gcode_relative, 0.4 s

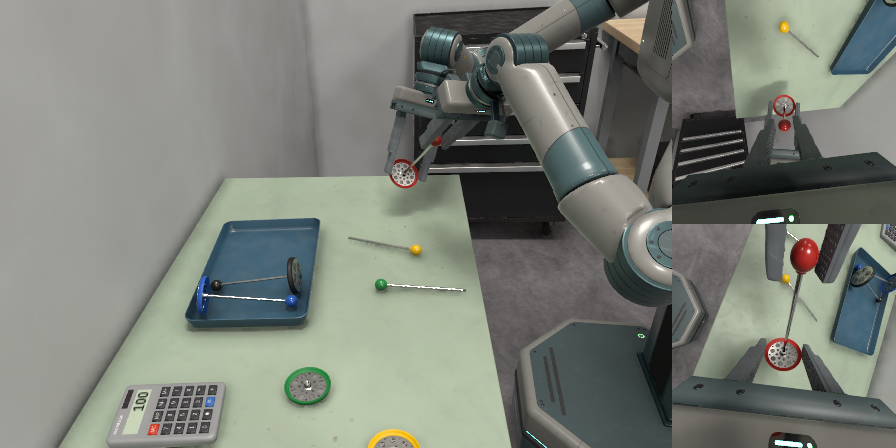R 594 111 100, 25 35 -90, 90 27 35, 66. L 532 181 200, 45 -52 -72, 87 45 21, 33. Camera 508 1147 609, 20 -83 -52, -98 -19 -7

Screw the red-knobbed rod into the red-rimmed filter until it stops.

T1 G91 G1 X0.0 Y0.0 Z0.0 A0.0 B0.0 C0.0 S56.3
T2 G91 G1 X0.0 Y-0.7 Z-0.1 A-0.1 B0.1 C0.2 S0.0
